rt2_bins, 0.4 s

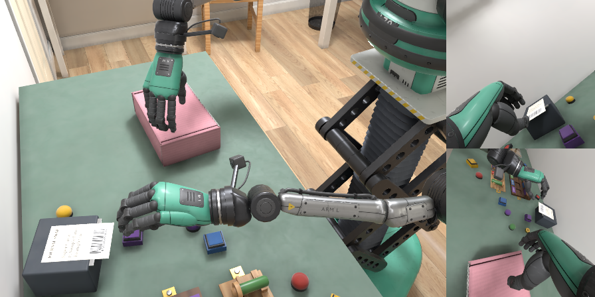R 538 -112 934, -9 -14 -99, 57 80 -17, 70, tips 15 5 124, 21 89 125, 4 89 125, -13 89 122, -27 88 109. L 685 142 924, 73 -22 -65, -62 19 -76, 24, tips 15 -27 124, 21 -67 125, 4 -66 125, -12 -67 122, -27 -69 109. Base. Camera 697 592 1482, -26 -69 -68, -93 36 0

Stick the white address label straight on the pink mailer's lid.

0 128 128 128 128 128 128 70 128 128 128 128 128 128 128 128 128 128 128 128 128 128 128 140 125 113 124 118 127 193 128 128 128 128 128 128 128 128 128 128 128 128 128 128 128 128 128 128
